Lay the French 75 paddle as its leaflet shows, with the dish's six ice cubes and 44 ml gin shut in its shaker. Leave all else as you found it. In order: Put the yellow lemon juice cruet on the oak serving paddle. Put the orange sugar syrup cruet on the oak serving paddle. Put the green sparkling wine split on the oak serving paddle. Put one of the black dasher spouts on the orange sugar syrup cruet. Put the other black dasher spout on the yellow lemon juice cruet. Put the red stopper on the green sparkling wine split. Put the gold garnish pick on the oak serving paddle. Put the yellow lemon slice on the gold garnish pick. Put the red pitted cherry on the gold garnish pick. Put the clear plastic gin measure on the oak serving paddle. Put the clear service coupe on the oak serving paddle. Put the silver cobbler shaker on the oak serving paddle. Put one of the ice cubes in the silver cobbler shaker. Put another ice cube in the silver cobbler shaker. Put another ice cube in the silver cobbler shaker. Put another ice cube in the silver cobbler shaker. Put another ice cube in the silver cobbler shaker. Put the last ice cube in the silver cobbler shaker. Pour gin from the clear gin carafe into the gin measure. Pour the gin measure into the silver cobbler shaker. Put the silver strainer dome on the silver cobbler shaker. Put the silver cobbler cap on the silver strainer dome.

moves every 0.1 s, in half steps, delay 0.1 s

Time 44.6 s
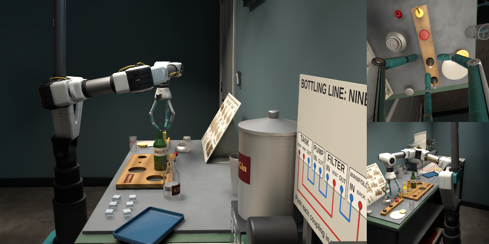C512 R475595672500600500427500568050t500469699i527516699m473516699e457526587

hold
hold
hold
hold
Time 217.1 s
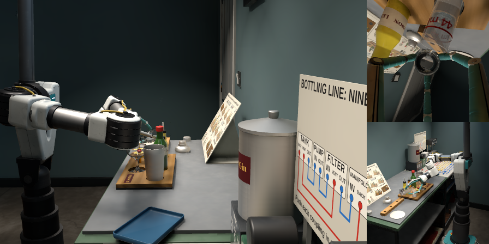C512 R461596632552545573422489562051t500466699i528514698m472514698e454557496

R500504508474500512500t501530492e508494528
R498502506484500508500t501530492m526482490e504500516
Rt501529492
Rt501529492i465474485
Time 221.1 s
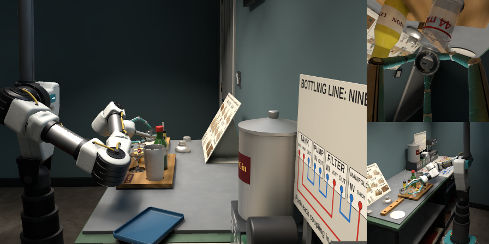C512 R461594632554533577422486561051t500466699i528514698m472514698e444585491

Rt501529491
Rt501529492i465474485
Rt501530492
Rt501529492
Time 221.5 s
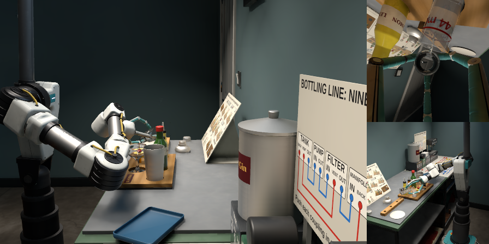C512 R460594632554533578422486560051t500466698i528514698m472514698e443587491

Rt501529492
Rt501529492
Rt501530492m525482490
Rt501530492
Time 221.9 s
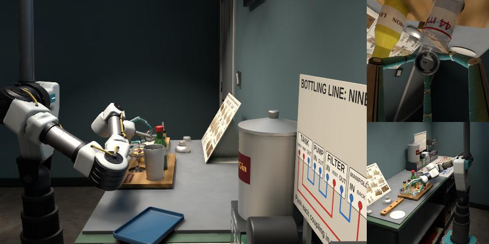C512 R460594632554533578422486560051t500466698i528514698m472514698e443587491

Rt501529492
Rt501529492
Rt501530492
Rt501530492
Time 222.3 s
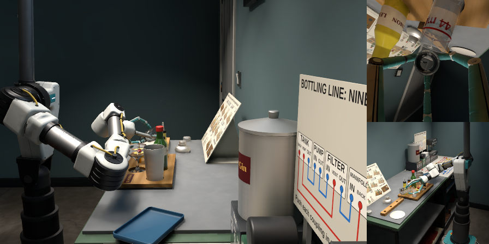C512 R460594632554533578422486560051t500466698i528514698m472514698e443587491

Rt501530492
Rt501529492
Rt501529492
Rt501530492
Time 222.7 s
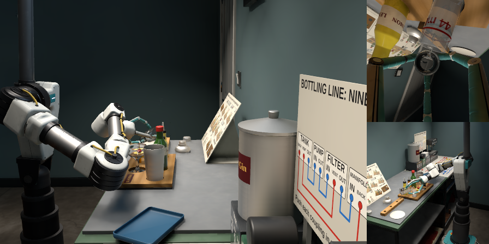C512 R460594632554533578422486560051t500466698i528514698m472514698e443587491

Rt501530492i466473485
Rt501530492
Rt501530492i466474486
Rt501530492
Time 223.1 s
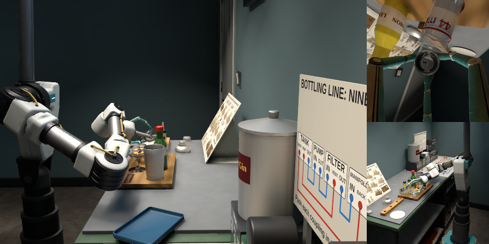C512 R460594632554533578422486560051t500466698i528514698m472514698e443587491

Rt501530492
Rt501530492
Rt501530492
Rt501530492
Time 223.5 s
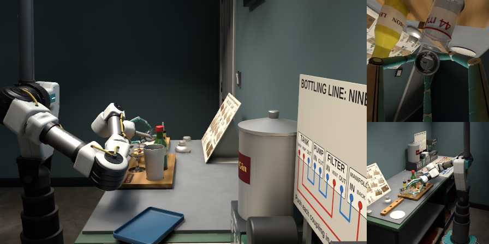C512 R460594632554533578422486560051t500466698i528514698m472514698e443587491

Rt501530492i466473485
Rt501530492
Rt501530492
Rt501530492i466474486
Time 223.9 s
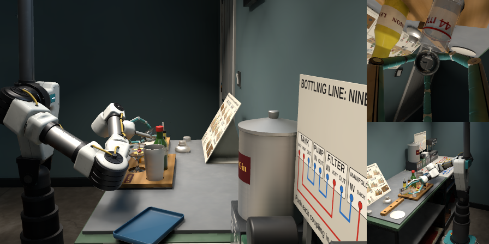C512 R460594632554533578422486560051t500466698i528514698m472514698e443587491

Rt501530492
Rt501530492
R498500504494500502500t501530492e502500506
R500504506480500508500t501530492e512496526
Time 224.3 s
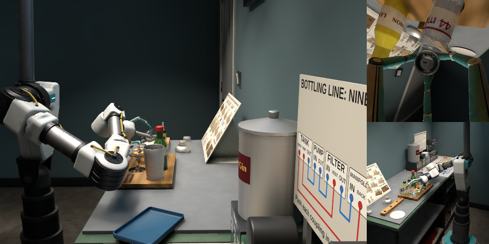C512 R460594632554533577422486561051t500466698i528514698m472514698e443587491

R502508510470500514500t501530492
R502508512464500518500t501530492
R500506510468500516500t501530492
Rt501530492
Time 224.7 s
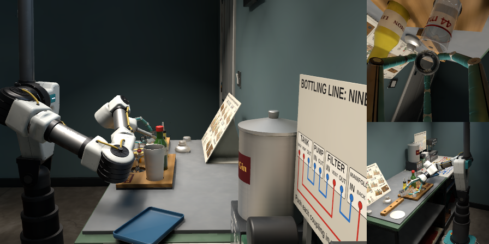C512 R461597633550552569423491563051t500466698i528514698m472514698e448581500

Rt501530492
R498498500498500500500t501530492
Rt501530492
Rt501530492
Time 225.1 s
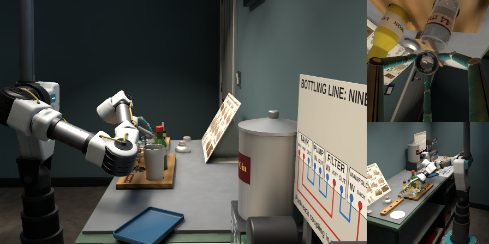C512 R461598633549556567423491563051t500466698i528514698m472514698e449580502

Rt501530492
Rt501530492
Rt501530492
Rt501530492
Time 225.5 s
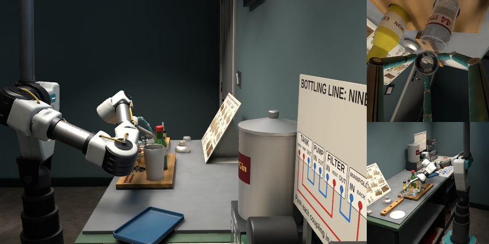C512 R461598633549556567423492563051t500466698i528514698m472514698e449580502

Rt501530492
Rt501530492
Rt501530492
Rt501530492i466473486
